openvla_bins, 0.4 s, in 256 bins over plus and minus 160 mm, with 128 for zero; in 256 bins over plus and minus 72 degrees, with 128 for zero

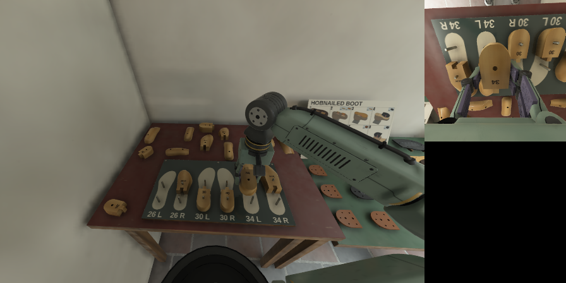R 116 118 479, -1 75 66, -100 -6 6, 51. Base. Camera 1352, 0 -76 -65

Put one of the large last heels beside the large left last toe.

141 148 128 128 128 128 88 128 128 128
